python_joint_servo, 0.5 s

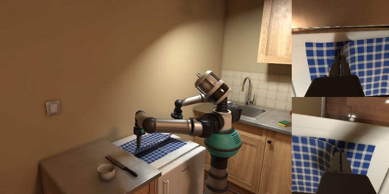R joints 100 39 -109 92 -84 74 -41, 464 -146 94, 7 3 -100, -100 -4 -7, 2. L joints 96 54 -103 91 90 -79 130, 464 267 94, 8 2 -100, 100 5 8, 2. Torso joints 249. Camera -546 1141 779, 71 -66 -24, -68 -73 0
right.servo_j([1.752, 0.675, -1.902, 1.607, -1.472, 1.284, -0.714])
right.gripper.move(0.002)
left.servo_j([1.678, 0.939, -1.792, 1.582, 1.571, -1.382, 2.267])
left.gripper.move(0.002)
torso.move(0.249)

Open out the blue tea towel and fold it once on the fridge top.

right.servo_j([1.721, 0.623, -1.912, 1.531, -1.428, 1.332, -0.704])
right.gripper.move(0.000)
left.servo_j([1.641, 0.908, -1.788, 1.495, 1.635, -1.407, 2.174])
left.gripper.move(0.000)
